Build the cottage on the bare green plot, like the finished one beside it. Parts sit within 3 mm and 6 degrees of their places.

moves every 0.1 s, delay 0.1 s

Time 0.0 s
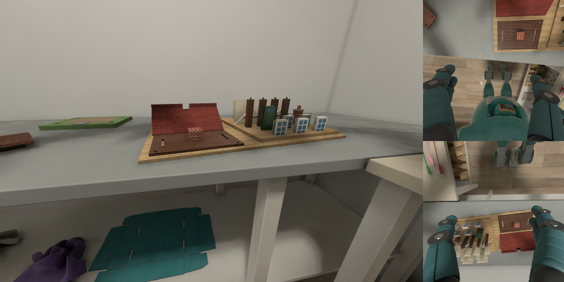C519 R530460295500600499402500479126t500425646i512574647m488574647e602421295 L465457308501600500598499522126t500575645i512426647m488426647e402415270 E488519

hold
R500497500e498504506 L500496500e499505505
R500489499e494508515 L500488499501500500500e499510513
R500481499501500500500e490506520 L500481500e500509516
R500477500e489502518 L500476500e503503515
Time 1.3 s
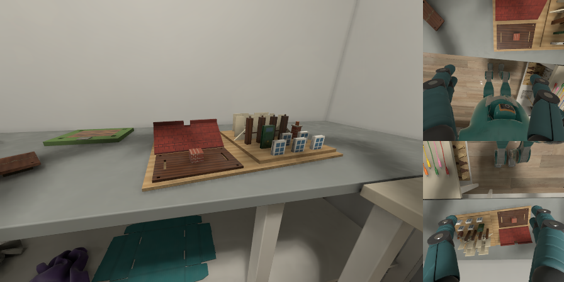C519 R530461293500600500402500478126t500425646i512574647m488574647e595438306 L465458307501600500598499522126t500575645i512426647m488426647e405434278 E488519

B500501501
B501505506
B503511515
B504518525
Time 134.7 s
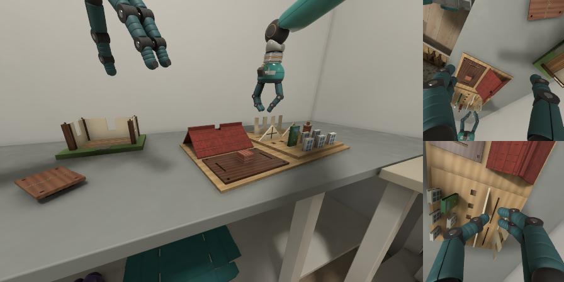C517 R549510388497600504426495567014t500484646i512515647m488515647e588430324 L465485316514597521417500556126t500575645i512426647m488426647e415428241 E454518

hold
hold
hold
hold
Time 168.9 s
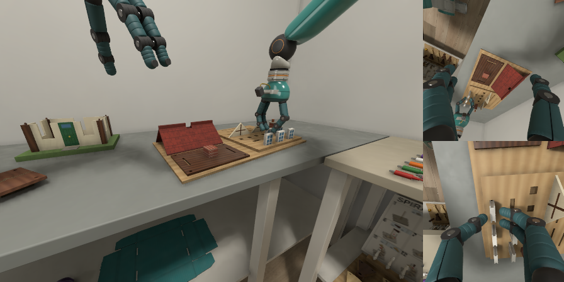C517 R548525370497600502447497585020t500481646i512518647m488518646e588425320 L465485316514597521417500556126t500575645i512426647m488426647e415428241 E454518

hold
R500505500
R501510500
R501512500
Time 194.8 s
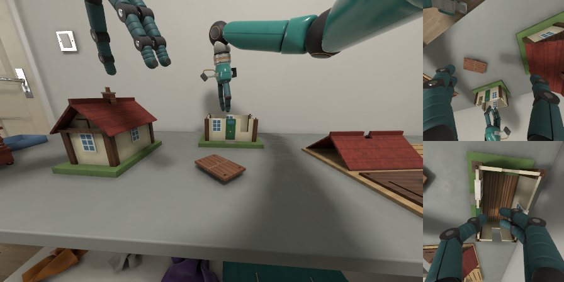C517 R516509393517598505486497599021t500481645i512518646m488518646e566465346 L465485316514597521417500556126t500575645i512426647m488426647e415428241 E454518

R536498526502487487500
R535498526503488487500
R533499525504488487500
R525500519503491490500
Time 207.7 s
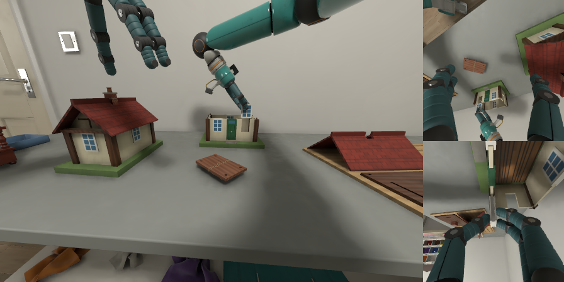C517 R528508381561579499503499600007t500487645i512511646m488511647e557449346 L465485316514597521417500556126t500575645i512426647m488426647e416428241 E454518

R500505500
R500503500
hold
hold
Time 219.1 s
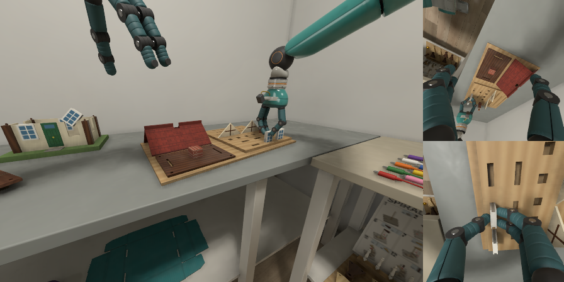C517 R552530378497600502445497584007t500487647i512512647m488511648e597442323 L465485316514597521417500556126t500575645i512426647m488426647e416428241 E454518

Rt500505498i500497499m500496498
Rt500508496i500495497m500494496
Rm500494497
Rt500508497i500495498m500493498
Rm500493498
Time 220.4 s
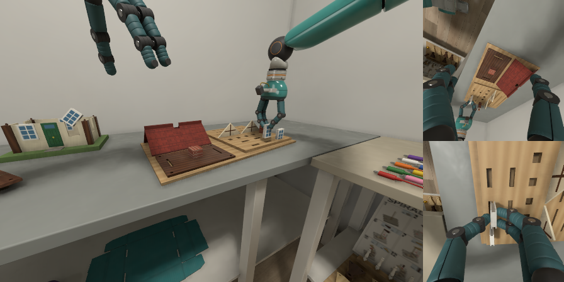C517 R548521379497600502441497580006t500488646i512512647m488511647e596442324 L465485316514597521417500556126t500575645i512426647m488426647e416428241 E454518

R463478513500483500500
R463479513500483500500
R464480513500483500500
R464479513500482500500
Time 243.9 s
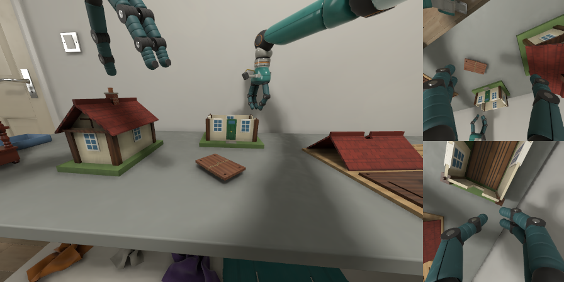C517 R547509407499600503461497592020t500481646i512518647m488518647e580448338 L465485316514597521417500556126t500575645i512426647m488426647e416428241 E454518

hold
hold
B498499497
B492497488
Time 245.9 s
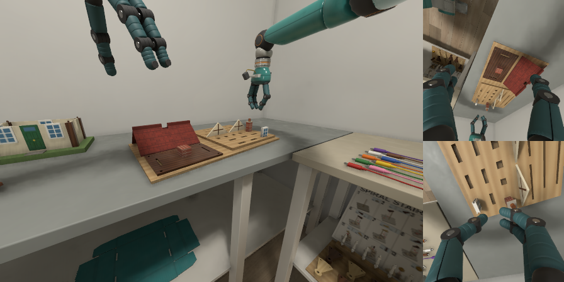C517 R547509407499600504461496592020t500481646i512518647m488518647e580448338 L465485316514597521417500556126t500575645i512426647m488426647e415428241 E454518

hold
hold
hold
hold
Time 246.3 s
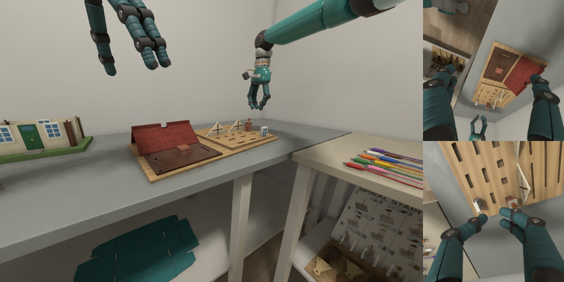C517 R547509407499600504461497592020t500481646i512518647m488518647e580448337 L465485316514597521417500556126t500575645i512426647m488426647e416428241 E454518

hold
hold
R502504497500498500500
R504508493500495500500
R507514489500491501500
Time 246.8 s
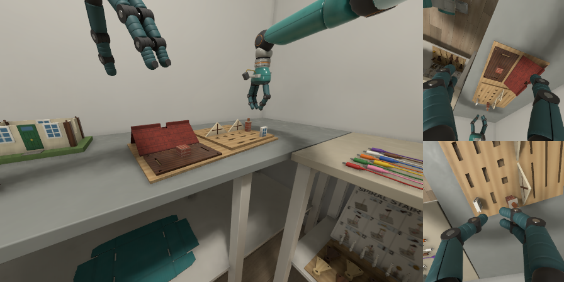C517 R548510406499600504459497591020t500481646i512518647m488518647e582447336 L465485316514597521417500556126t500575645i512426647m488426647e416428241 E454518

R509519485500488501500
R510523483499487501500
R510525485499488501500
R507521490500492500500
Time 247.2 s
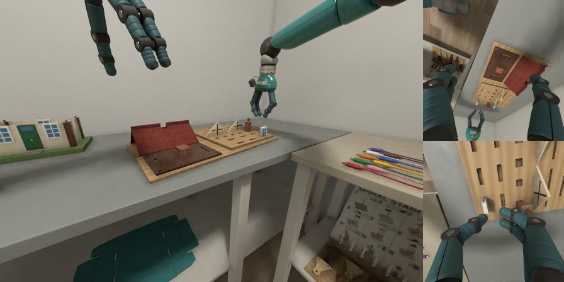C517 R552519399498600503444496583020t500481646i512518647m488518647e587445332 L465485316514597521417500556126t500575645i512426647m488426647e416428241 E454518

R503515495500496500500
R501508498
hold
hold
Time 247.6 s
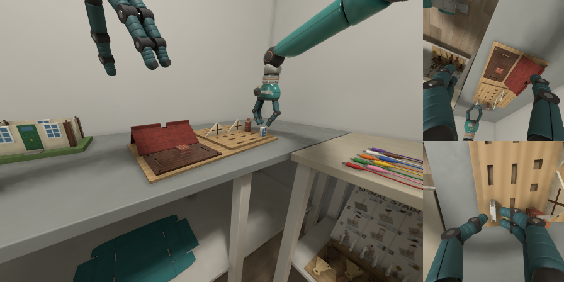C517 R553525397497600503439496579020t500481646i512518647m488518647e588445332 L465485316514597521417500556126t500575645i512426647m488426647e416428241 E454518

hold
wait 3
R500506500
R499511500
R499513500499499500500
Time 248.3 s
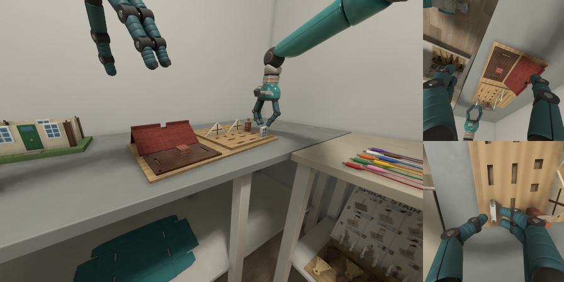C517 R553527397497600503439496579020t500481646i512518647m488518647e587445332 L465485316514597521417500556126t500575645i512426647m488426647e416428241 E454518

R500511500
R500507500
hold
hold
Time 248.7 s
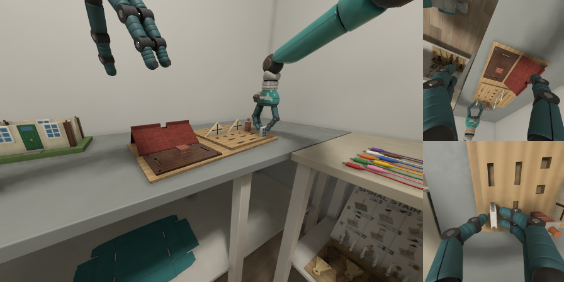C517 R553530397497600502439497579020t500481646i512518647m488518647e586447333 L465485316514597521417500556126t500575645i512426647m488426647e416428241 E454518

Rt500505500i500495500m500495500
hold
Rt500505500i500495500m500495500
Rt500505500i500494500m500494500
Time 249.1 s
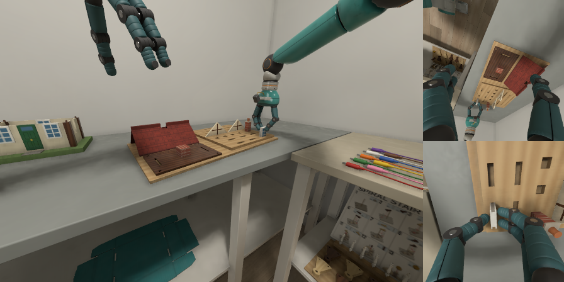C517 R553530397497600502439497579011t500486646i512514647m488514647e586447333 L465485316514597521417500556126t500575645i512426647m488426647e416428241 E454518

Rt500505500i500494500m500494500
Rt500501500i500494500m500494500
Rt500504498i500498498m500498498
Rt500507496i500496497m500496497
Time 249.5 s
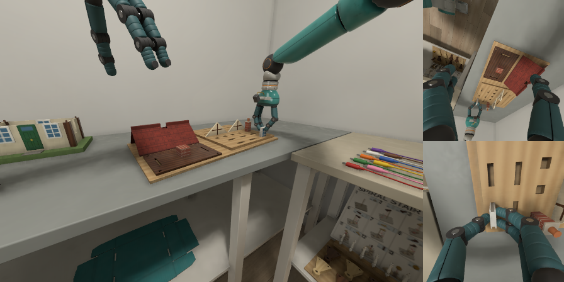C517 R553530397497600502439497579007t500486646i512510647m488511647e586446333 L465485316514597521417500556126t500575645i512426647m488426647e416428241 E454518

Rt500509496
Ri500495498m500495498
hold
hold
R500494500
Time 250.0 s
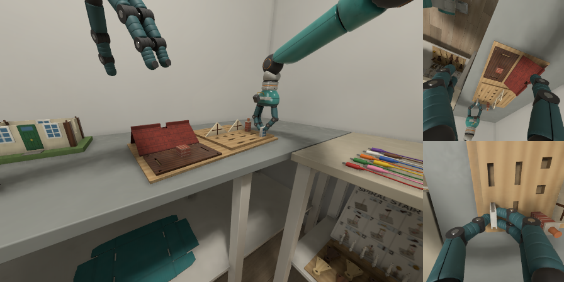C517 R553530397497600502439497579006t500488645i512511646m488512646e586446333 L465485316514597521417500556126t500575645i512426647m488426647e416428241 E454518

R500487500
R498478500500496500500
R496472499500492500500
R493470499500487500500
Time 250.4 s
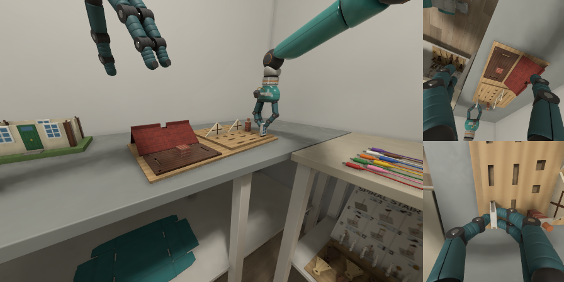C517 R552523397497600502435497576006t500488645i512511646m488512646e587444332 L465485316514597521417500556126t500575645i512426647m488426647e416428241 E454518

R491472499500483500500
R490474499500482499500
R490474499500482499500
R490475498500482500500
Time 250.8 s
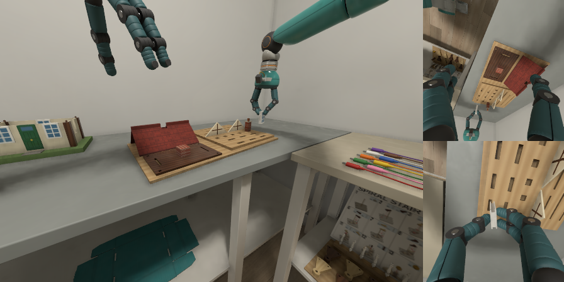C517 R549511397497600502418497558006t500488645i512511646m488512646e587443331 L465485316514597521417500556126t500575645i512426647m488426647e416428241 E454518

R491477498500482500500
R494482499500486500500
R495488500500491500500
R498494500
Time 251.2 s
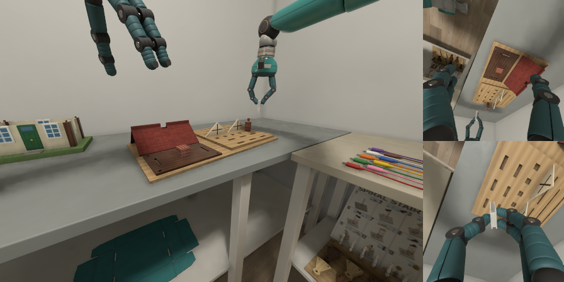C517 R545502396497600501407496537006t500488645i512511646m488512646e587443332 L465485316514597521417500556126t500575645i512426647m488426647e416428241 E454518

R499498500500499500500
R500500500
hold
hold
hold
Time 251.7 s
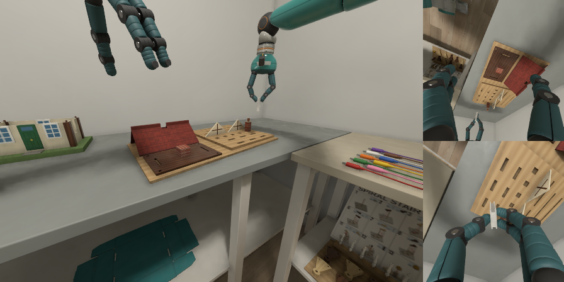C517 R545501396497600501406496535006t500488645i512511646m488512646e587443332 L465485316514597521417500556126t500575645i512426647m488426647e416428241 E454518

B502501503
B508504512
B516507525
B524511538
B531515550
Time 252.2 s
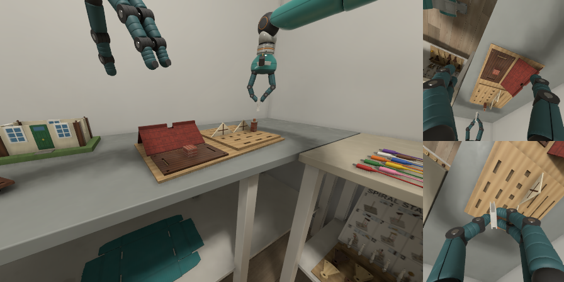C517 R545501396496600501406496535006t500488645i512511646m488512646e582443334 L465485316514597521417500556126t500575645i512426647m488426647e413428240 E454518

B537519559
B541521566
B544523571
B545524574
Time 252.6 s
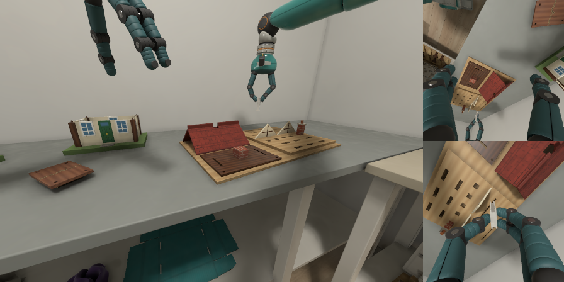C517 R545501396496600501406496535006t500488645i512511646m488512646e580443335 L465485316514597521417500556126t500575645i512426647m488426647e412428239 E454518

B544524573
B543523571
B540521566
B535518558
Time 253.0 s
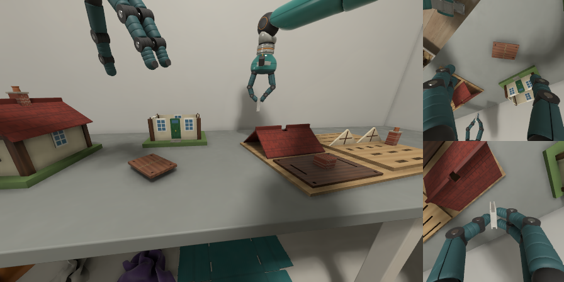C518 R545501396497600501406497535006t500488645i512511646m488512646e581443334 L465485316515597521417500556126t500575645i512426647m488426647e413428239 E454518

B530515548
B523511538
B515507526
B507504512
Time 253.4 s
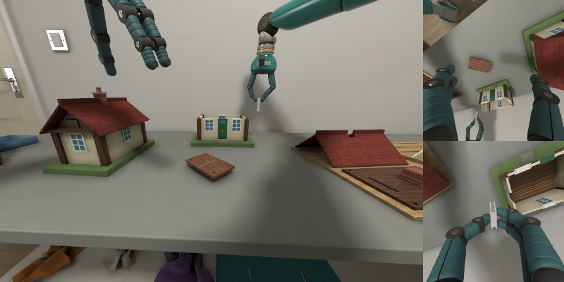C518 R545501396497600501406497535006t500488645i512511646m488512646e586443333 L465485316515597521417501556126t500575645i512426647m488426647e415428240 E454518

hold
hold
hold
hold
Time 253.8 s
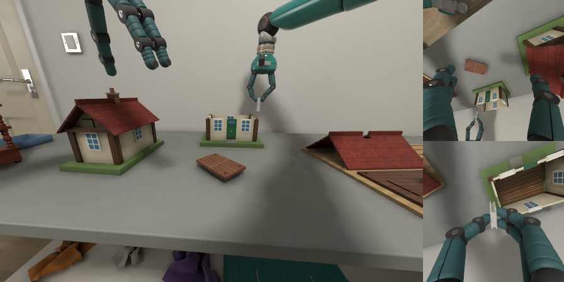C517 R545501396497600501406496535006t500488645i512511646m488512646e586443332 L465485316514597521417500556126t500575645i512426647m488426647e416428241 E454518

hold
hold
hold
R499500500500498500500
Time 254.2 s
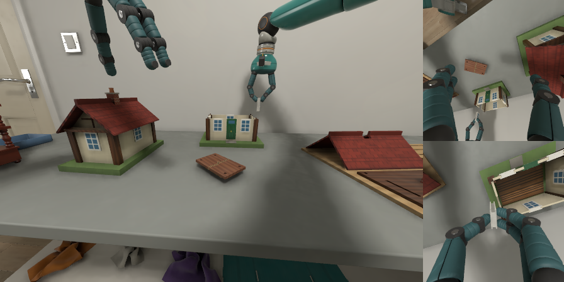C517 R545501396497600501406496535006t500488645i512511646m488512646e587443332 L465485316514597521417500556126t500575645i512426647m488426647e416428241 E454518

R497501500500495500500
R494501499500491501500
R492502499500488501500
R492504499500487501500
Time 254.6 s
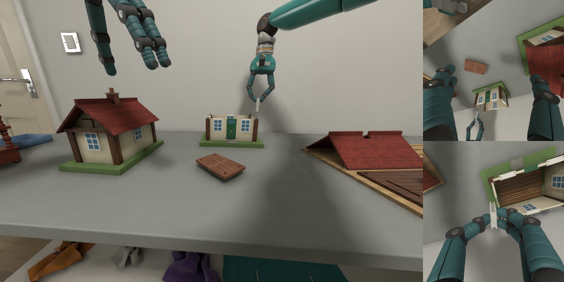C517 R543501396496600501403496525006t500488645i512511646m488512646e586443332 L465485316514597521417500556126t500575645i512426647m488426647e416428241 E454518

R492506499500487501500
R494508499500491501500
R497508500499495500500
R499505500499497500500
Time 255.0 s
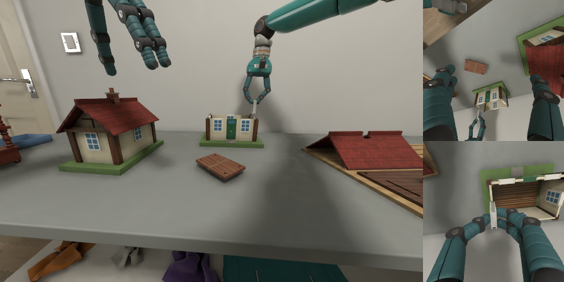C517 R540504395494600500401494510006t500488645i512511646m488512646e585444333 L465485316514597521417500556126t500575645i512426647m488426647e416428241 E454518

R499502500500499500500
R500500500
hold
hold
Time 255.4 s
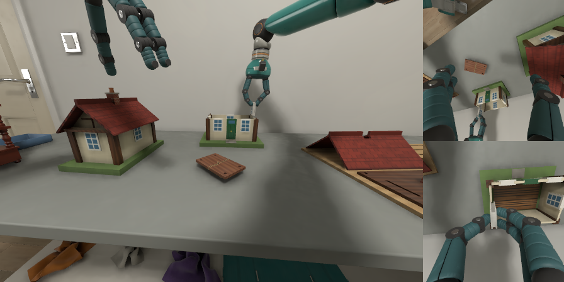C517 R540505395495600500400495508006t500488645i512511646m488512646e585444334 L465485316514597521417500556126t500575645i512426647m488426647e416428241 E454518

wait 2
R501501500
R502503500499501500500
R501505500
R500506500
R500506500
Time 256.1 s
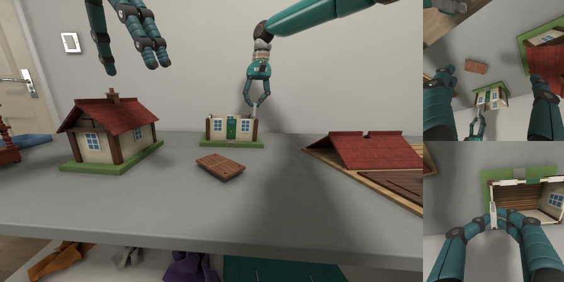C517 R540506395494600499401495509006t500488645i512511646m488512646e585445334 L465485316514597521417500556126t500575645i512426647m488426647e416428241 E454518

R500506500
hold
hold
hold
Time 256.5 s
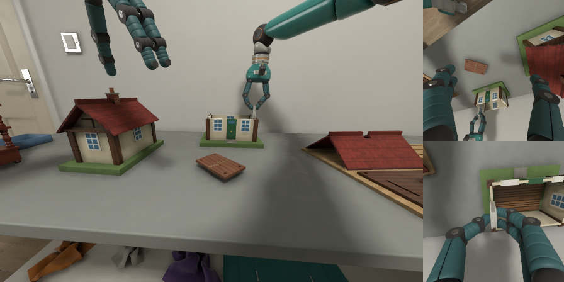C517 R540508395495600499401495509006t500488645i512511646m488512646e585445334 L465485316514597521417500556126t500575645i512426647m488426647e416428241 E454518

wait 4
R500509500
R500517500
R500522500
R500522500
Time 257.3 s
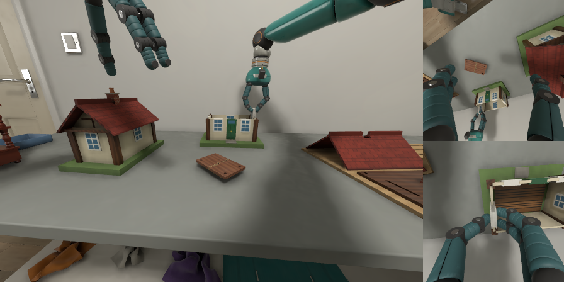C517 R540513395495600499401495509006t500488645i512511646m488512646e584446334 L465485316514597521417500556126t500575645i512426647m488426647e416428241 E454518

R500517500
R500510500t500505499i500496499m500496499
Rt500502500i500498500m500499500
Rt500499500i500501500m500501500
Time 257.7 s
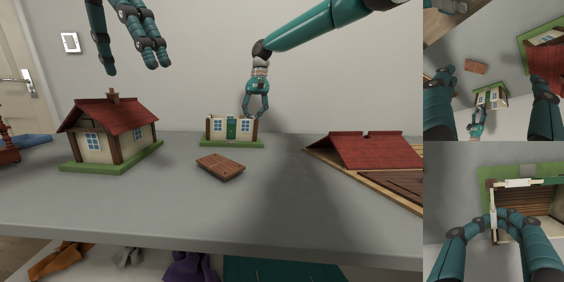C517 R540519395495600499401495509007t500488645i512512647m488512647e584447335 L465485316514597521417500556126t500575645i512426647m488426647e416428241 E454518

Rt500498500i500502500m500502500
Rt500497499i500503499m500503499
Rt500496500i500504500m500504500
R500500500t500495500i500504500m500504500
hold
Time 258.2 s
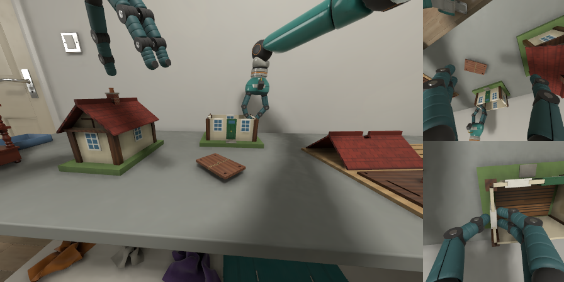C517 R540520395495600499401495509014t500484645i512515647m488515646e584447335 L465485316514597521417500556126t500575645i512426647m488426647e416428241 E454518

Ri500502500m500502500
hold
hold
hold
R501494495500503500500t500492500i500508500m500508500
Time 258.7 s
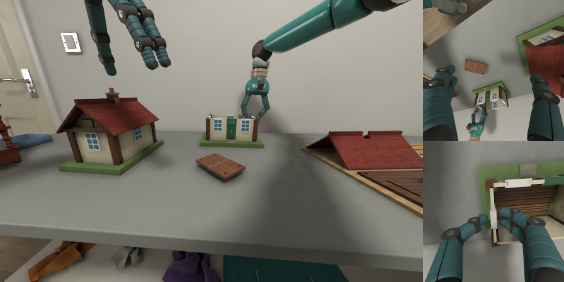C517 R540520395494600499401495509020t500481646i512518647m488518647e584447335 L465485316514597521417500556126t500575645i512426647m488426647e416428241 E454518

R502488489500506500500t500488500i500512500m500512500
R503482481501510500500
R503480474500514499500
R504484471500516499500
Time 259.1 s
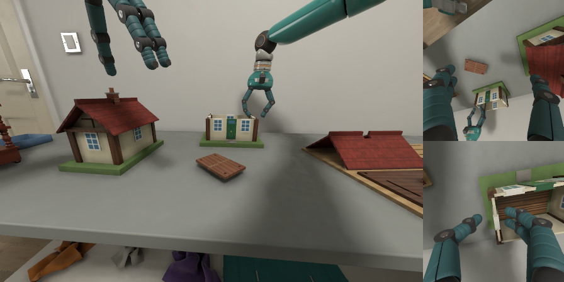C517 R542513387495600500403495524042t500470646i512529647m488529647e589441329 L465485316514597521417500556126t500575645i512426647m488426647e416428241 E454518

R504491471500517500500
R504496470500517500500
R504500470500516500500
R505504471499516500500e510490483
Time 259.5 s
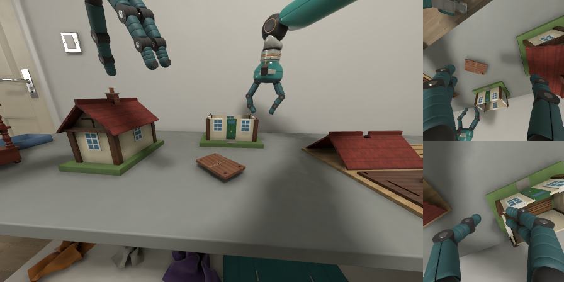C517 R544510374496600502412496548043t500469646i512530647m488530647e595433320 L465485316514597521417500556126t500575645i512426647m488426647e416428241 E454518

R505506471499517499500e509492484
R504507471499516499500
R504508473499515500500
R503506480500512500500
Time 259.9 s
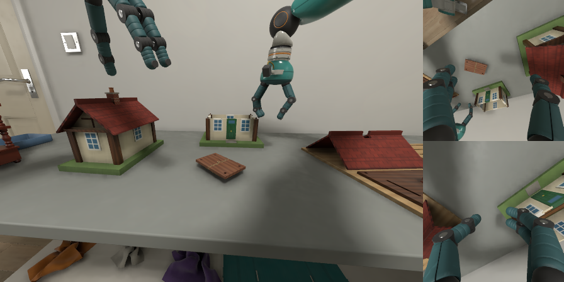C517 R546513362498600501426497568043t500469646i512530647m488530647e598429313 L465485316514597521417500556126t500575645i512426647m488426647e416428241 E454518

R502504487500508500500
R501502494
R500501498
hold
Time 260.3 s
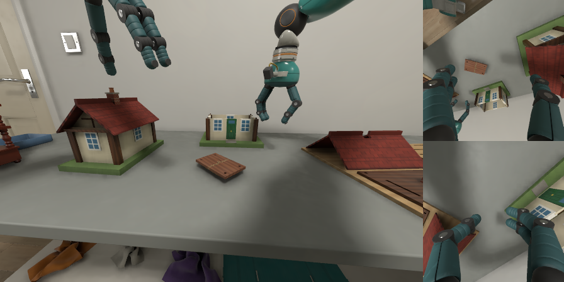C517 R546514358498600502431497573043t500469646i512530647m488530647e599427311 L465485316514597521417500556126t500575645i512426647m488426647e416428241 E454518

hold
B497501496
B489503483
B479506467
B469509452
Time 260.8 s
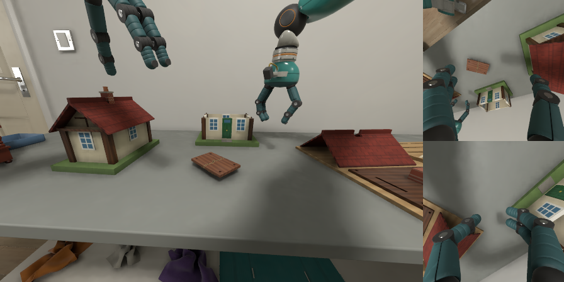C518 R546514358498600501431498573043t500469646i512530647m488530647e599427310 L465485316515597521417501556126t500575645i512426647m488426647e416428240 E454518

B462512441
B459514435
B460514436
B463512442
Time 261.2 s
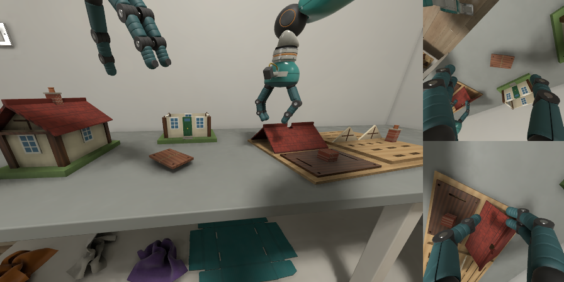C517 R546514358497600502431497573043t500469646i512530647m488530647e599427311 L465485316514597521417500556126t500575645i512426647m488426647e416428241 E454518

B470509452
B479506466
B490503483
hold
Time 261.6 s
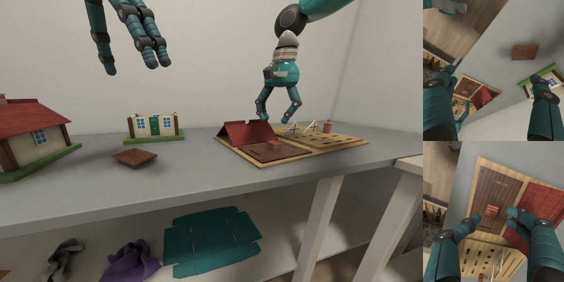C517 R546514358497600502431497573043t500469646i512530647m488530647e599427311 L465485316514597521417500556126t500575645i512426647m488426647e415428242 E454518

hold
hold
hold
hold
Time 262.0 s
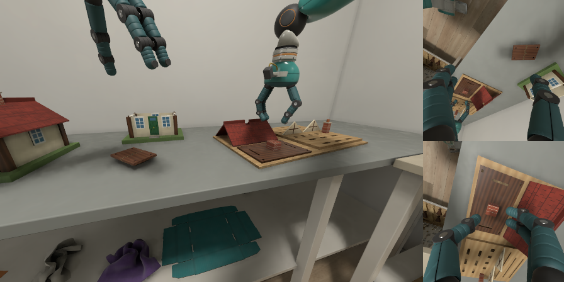C517 R546514358498600502431497573043t500469646i512530647m488530647e599427311 L465485316514597521417500556126t500575645i512426647m488426647e416428241 E454518

hold
hold
R501503501500503500500
R503507502500507500500
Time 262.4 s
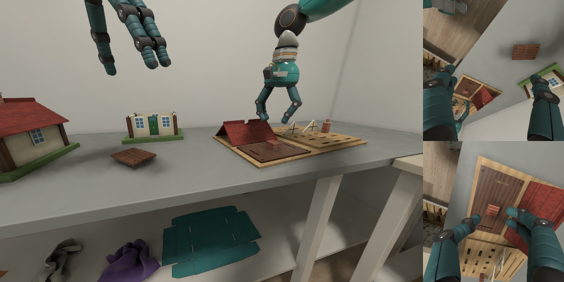C517 R546515358498600502433497574043t500469646i512530647m488530647e599427311 L465485316514597521417500556126t500575645i512426647m488426647e416428241 E454518

R504513504499512500500
R504517505499516500500
R505520505500517500500
R505522505500516500500
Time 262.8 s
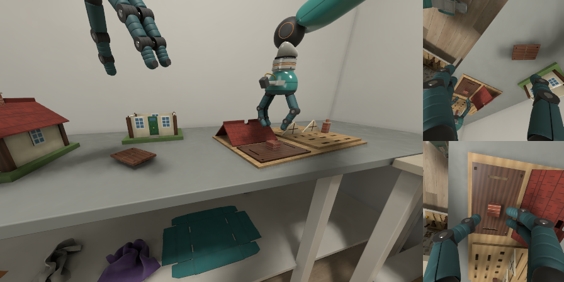C517 R548522360498600501450498587043t500469646i512530647m488530647e597428314 L465485316514597521417500556126t500575645i512426647m488426647e416428241 E454518

R504521504499512500500
R503518502500508500500
R501511500
R500503500
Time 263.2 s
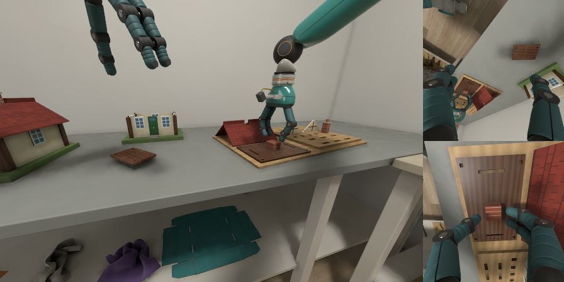C517 R550529361499600501462499593043t500469646i512530647m488530647e596430317 L465485316514597521417500556126t500575645i512426647m488426647e416428241 E454518

R500500500500500500500
hold
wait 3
R500506500
R500512500500500499500
